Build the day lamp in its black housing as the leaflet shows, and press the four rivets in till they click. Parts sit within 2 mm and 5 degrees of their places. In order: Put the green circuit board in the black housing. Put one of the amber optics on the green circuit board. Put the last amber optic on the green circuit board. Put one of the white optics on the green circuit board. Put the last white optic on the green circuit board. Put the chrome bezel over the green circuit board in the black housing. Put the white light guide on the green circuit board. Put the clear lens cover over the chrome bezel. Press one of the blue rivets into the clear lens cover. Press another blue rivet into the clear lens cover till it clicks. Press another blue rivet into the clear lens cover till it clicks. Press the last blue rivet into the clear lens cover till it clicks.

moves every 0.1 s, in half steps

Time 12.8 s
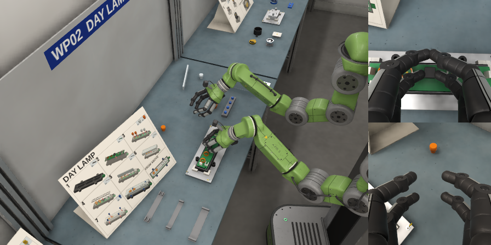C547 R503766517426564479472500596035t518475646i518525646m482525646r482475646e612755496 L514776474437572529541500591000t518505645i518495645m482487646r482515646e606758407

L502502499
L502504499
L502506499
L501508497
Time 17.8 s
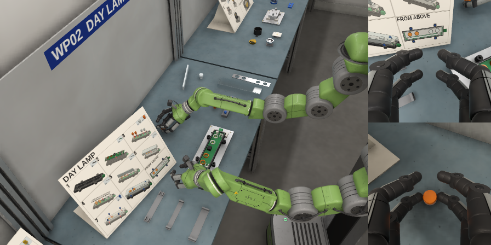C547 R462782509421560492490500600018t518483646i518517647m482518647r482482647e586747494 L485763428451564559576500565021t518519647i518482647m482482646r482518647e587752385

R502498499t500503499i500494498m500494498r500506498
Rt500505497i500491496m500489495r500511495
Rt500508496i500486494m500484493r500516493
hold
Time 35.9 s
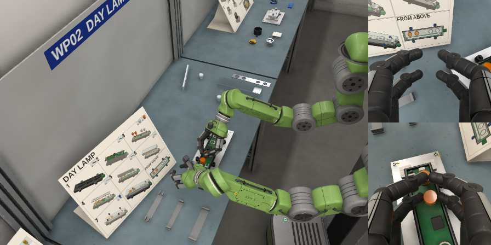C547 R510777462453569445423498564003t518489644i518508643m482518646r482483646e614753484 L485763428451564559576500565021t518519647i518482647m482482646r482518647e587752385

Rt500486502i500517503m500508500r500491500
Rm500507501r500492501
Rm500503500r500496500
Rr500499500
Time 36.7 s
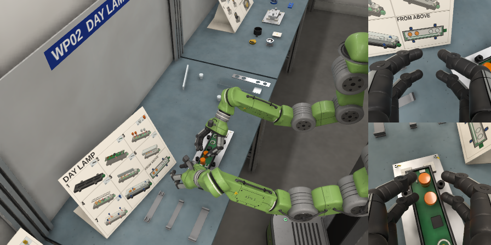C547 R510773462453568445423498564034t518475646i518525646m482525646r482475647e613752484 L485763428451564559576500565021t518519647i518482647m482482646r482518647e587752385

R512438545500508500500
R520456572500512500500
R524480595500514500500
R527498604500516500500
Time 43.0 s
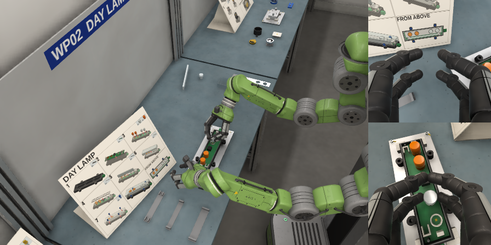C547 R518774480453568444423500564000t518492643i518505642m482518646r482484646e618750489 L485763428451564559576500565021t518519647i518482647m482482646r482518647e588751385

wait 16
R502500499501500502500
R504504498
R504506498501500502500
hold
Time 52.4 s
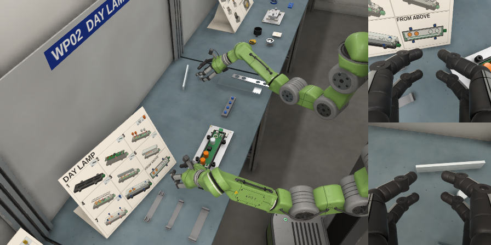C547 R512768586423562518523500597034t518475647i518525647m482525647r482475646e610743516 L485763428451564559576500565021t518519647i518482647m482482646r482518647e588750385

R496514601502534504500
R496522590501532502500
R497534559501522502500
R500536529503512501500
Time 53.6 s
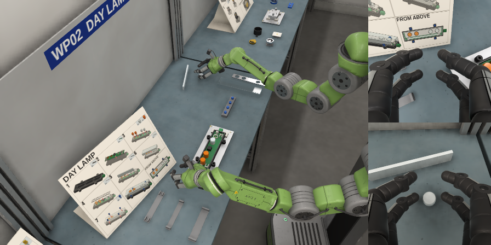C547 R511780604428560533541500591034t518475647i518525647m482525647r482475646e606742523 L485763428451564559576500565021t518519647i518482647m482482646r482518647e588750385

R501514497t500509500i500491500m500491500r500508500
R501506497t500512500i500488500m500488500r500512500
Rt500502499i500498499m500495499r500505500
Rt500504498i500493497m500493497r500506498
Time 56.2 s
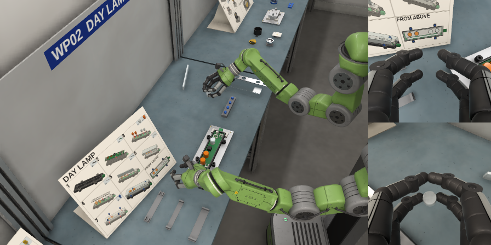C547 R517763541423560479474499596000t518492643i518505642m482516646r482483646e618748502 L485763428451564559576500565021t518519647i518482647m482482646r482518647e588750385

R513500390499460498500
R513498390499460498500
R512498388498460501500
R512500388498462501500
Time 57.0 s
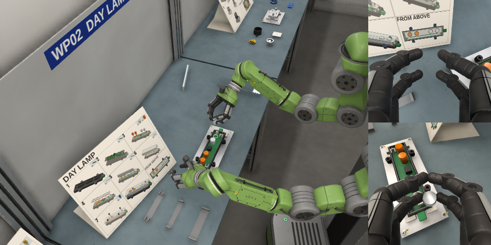C547 R522765496443560444429500571000t518492643i518505642m482516646r482483646e620748493 L485763428451564559576500565021t518519647i518482647m482482646r482518647e588750385

R508544446500480500500
R503542479
R503528496
hold
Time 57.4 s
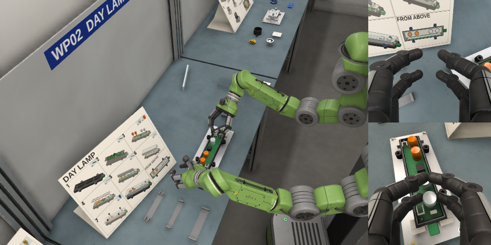C547 R523773489449560439423500564000t518492643i518505642m482516646r482483646e621751491 L485763428451564559576500565021t518519647i518482647m482482646r482518647e588750385

hold
hold
hold
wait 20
R501502497
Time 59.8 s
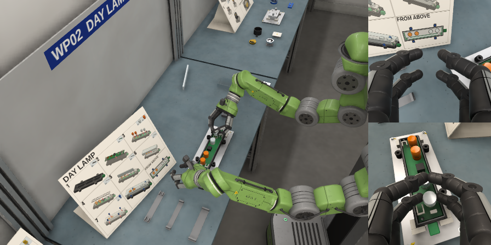C547 R523774489449560439423500564000t518492643i518505642m482516646r482483646e621751491 L485763428451564559576500565021t518519647i518482647m482482646r482518647e588750385

R498504496503500501500
R498504496
R501502497
R502504499
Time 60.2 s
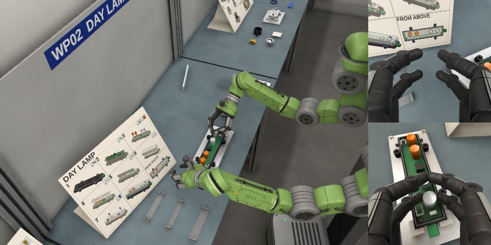C547 R522775489449561440423499564000t518492643i518505642m482516646r482483646e621751491 L485763428451564559576500565021t518519647i518482647m482482646r482518647e588750385

R502506499
R502506499
R501506497
hold
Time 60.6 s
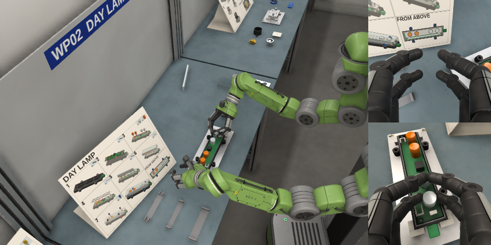C547 R522776489448561439423499564000t518492643i518505642m482516646r482483646e621752490 L485763428451564559576500565021t518519647i518482647m482482646r482518647e588750385

hold
hold
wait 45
Rt500502499
Rt500498501i500502501m500490497r500509497
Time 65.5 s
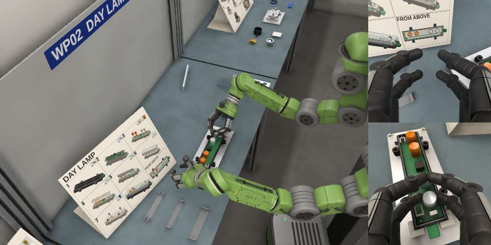C547 R522776489448561440423499564000t518492643i518505642m482516646r482483646e621752490 L485763428451564559576500565021t518519647i518482647m482482646r482518647e588750385

Rt500490502i500512503m500500499r500500499
R502498499t500485503i500519504m500508500r500493501
Rt500487503i500517504m500509501r500492501
Rt500492501r500493501
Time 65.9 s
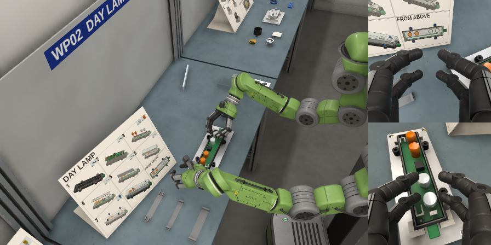C547 R522776489448561440423499564029t518477647i518522646m482524646r482477646e621752490 L485763428451564559576500565021t518519647i518482647m482482646r482518647e588750385

Rt500497500r500497500
Ri500502500m500501500
R502494499t500502500i500499500m500497500r500503500
R502478499t500503499i500494498m500494498r500505499
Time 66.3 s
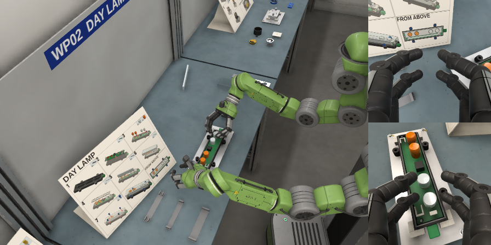C547 R522776489448561440423499564033t518475646i518524647m482525647r482475646e621752490 L485763428451564559576500565021t518519647i518482647m482482646r482518647e588750385

R503454501t500501500i500498500m500497500r500501500
R506426504t500503500i500495499m500496499r500504499
R510408511500504500500t500506499i500491498m500492498r500508498
R522408532502514499500t500500501i500502500m500501500r500499500
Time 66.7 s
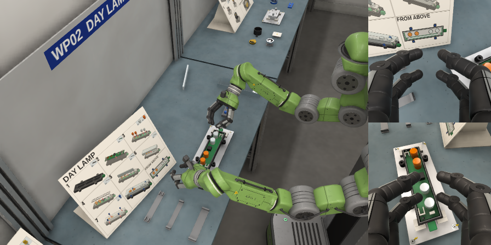C547 R523760491447561441425498566020t518481646i518516645m482517645r482482645e620747491 L485763428451564559576500565021t518519647i518482647m482482646r482518647e588750385

R535422556501522497500t500498501m500504501r500497501
R547454577500530496500
R551482591500534496500r500498501
R555502598500536496500
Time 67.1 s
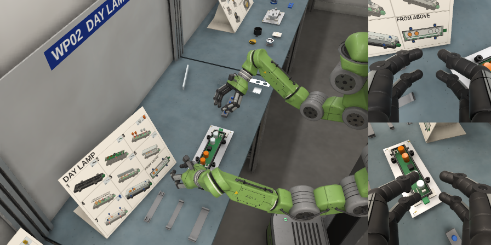C547 R532752508437563454441500581028t518478647i518522646m482522646r482478646e626743492 L485762428451564559576500565021t518519647i518482647m482482646r482518647e588750385

R557508597500536496500
R556508595500536496500
R556510595500538496500
R555510598502538495500
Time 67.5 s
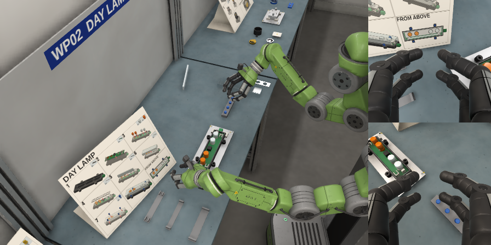C547 R543754529429564472464502593029t518478647i518523646m482522646r482478647e632744491 L485763428451564559576499565021t518519647i518482647m482482646r482518647e588750385

R555510598502538495500
R555508598502538495500
R557510597502538495500
R556508595502538495500
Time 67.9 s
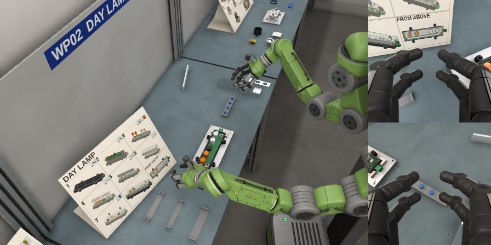C547 R553756547426567489487502599029t518478647i518523646m482522646r482478647e634744493 L485763428451564559576500565021t518519647i518482647m482482646r482518647e588750385

R556508595502538495500
R554508596500538496500
R555510598500538496500
R555510598502538495500
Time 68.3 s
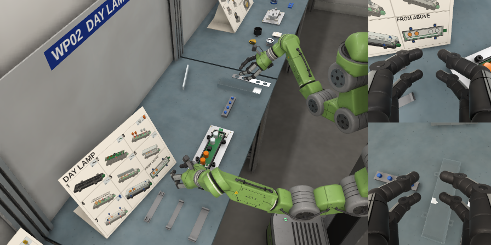C547 R565758570429569510516502599029t518478647i518523646m482522646r482478647e635744497 L485763428451564559576500565021t518519647i518482647m482482646r482518647e588750385

R554514596502538495500
R552524593502536495500
R549540585502534495500
R539566565503528496500
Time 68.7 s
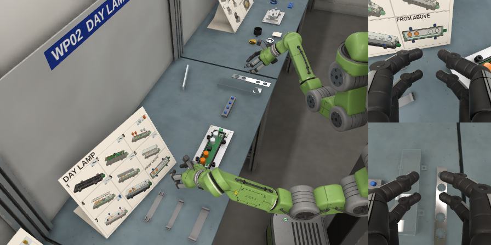C547 R575764589436572527539501592029t518478647i518523646m482522646r482478647e635745503 L485763428451564559576500565021t518519647i518482647m482482646r482518647e588750385

R527584543504520498500
R514580520
R505562506
R502536499
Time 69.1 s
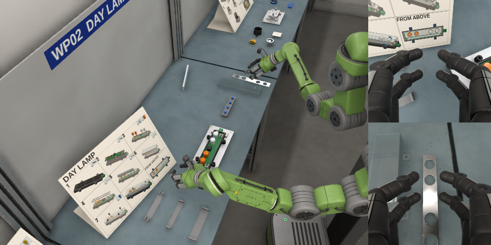C547 R577779594438572531545500589029t518478647i518523646m482522646r482478647e636750502 L485763428451564559576500565021t518519647i518482647m482482646r482518647e588750385

hold
hold
hold
R502510499
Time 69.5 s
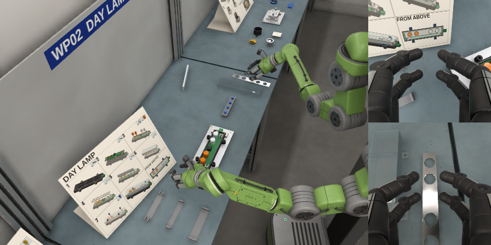C547 R577779594438572532545500589029t518478647i518523646m482522646r482478647e636751501 L485763428451564559576500565021t518519647i518482647m482482646r482518647e588750385

R503522501
R503526501
R502522499t500503500i500498500m500498500r500503500
R503514496t500506500i500496500m500495500r500505500
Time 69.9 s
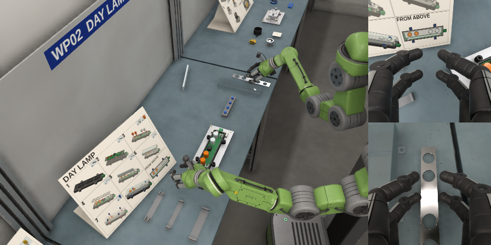C547 R577785594438572532545500589026t518480647i518522646m482522646r482479647e636752501 L485763428451564559576500565021t518519647i518482647m482482646r482518647e588750385

R503506496r500505500
Rt500506500i500496500m500495500r500505500
Rt500506500i500496500m500495500r500505500
Rt500506500i500496500m500495500r500505500
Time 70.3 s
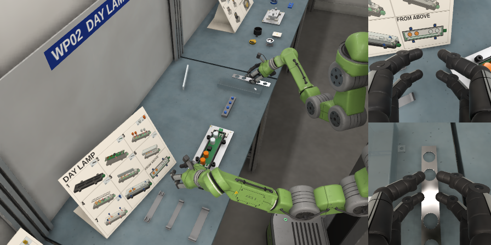C547 R577785594438572532545500589013t518488647i518517646m482517647r482484647e636752501 L485763428451564559576500565021t518519647i518482647m482482646r482518647e588750385

Rt500506500i500496501m500495500r500506500
Rt500506500i500496501m500500499r500502500
Rt500506500i500495500m500500499
Ri500494500r500501499
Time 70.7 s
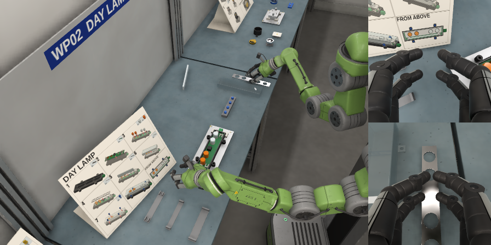C547 R577785594438572532545500589003t518494647i518513647m482517647r482485648e636752501 L485763428451564559576500565021t518519647i518482647m482482646r482518647e588750385

Ri500494500
Ri500494500
Rt500502499i500497499m500498500r500503499
Rt500506497i500493496m500493498r500508497
R502498499t500509496i500490495m500489497r500512496
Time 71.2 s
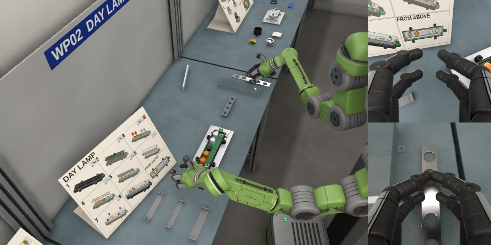C547 R577785594438572532545500589000t518496647i518509647m482517647r482485647e636752501 L485763428451564559576500565021t518519647i518482647m482482646r482518647e588750385

R502482499i500490495m500489496
R499462498
R492434488500496500500
R481420474500490500500
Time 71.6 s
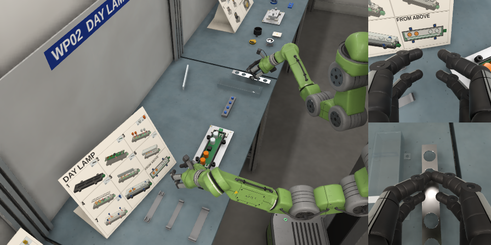C547 R576776593437572531544500590000t518497646i518509647m482517647r482485647e636750501 L485763428451564559576500565021t518519647i518482647m482482646r482518647e588750385

R464426451499480498500
R448446432499470498500
R439466421499464498500
R434478416499464498500
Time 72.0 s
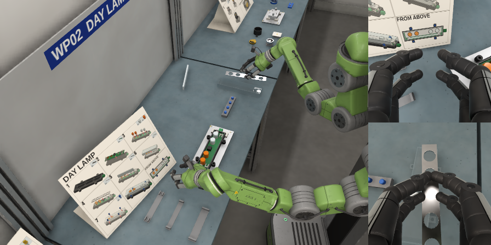C547 R565766578434573517524499597000t518497646i518509647m482517647r482485647e634746500 L485763428451564559576500565021t518519647i518482647m482482646r482518647e588750385

R432486412499462498500
R432490412499462498500
R432492412500462500500
R434494412498462501500
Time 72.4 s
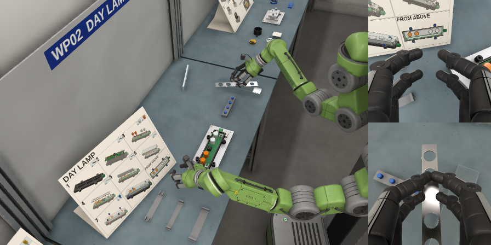C547 R553765562433574502502498600000t518497646i518509647m482517647r482485647e631744498 L485763428451564559576500565021t518519647i518482647m482482646r482518647e588750385

R435494409497462499500
R437492408499460498500
R443492405499460498500
R446492404500462500500
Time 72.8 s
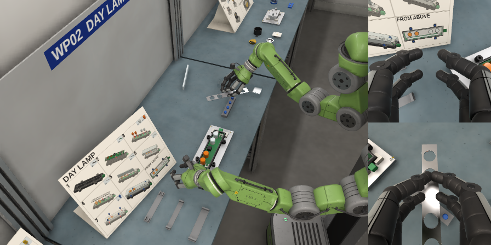C547 R538764540436575482472499596000t518497646i518509647m482517647r482485647e627742497 L485763428451564559576500565021t518519647i518482647m482482646r482518647e588750385

R452492401500462500500e476496496
R455494400499462498500e474496497
R457492399499462498500e471494496
R461492397500462500500e471494494
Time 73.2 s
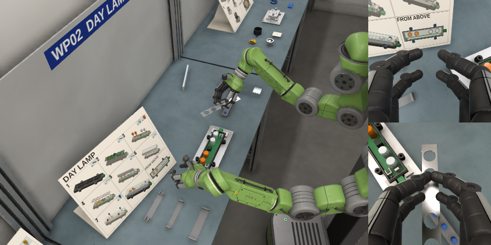C547 R529763519444576466447499585000t518497646i518509647m482517647r482485647e622741496 L485762428451564559576500565021t518519647i518482647m482482646r482518647e588750385

R464494395500462500500
R468494394500462500500
R468492394500464500500
R471494395501464497500
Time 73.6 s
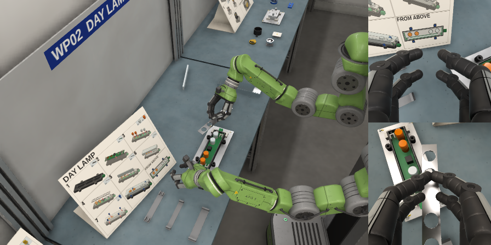C547 R522762497456576453427499568000t518497646i518509647m482517647r482485647e616740493 L485763428451564559576500565021t518519647i518482647m482482646r482518647e588750385

R469496395501462497500
R469502395500462500500
R469516402500466500500
R475528414500472500500
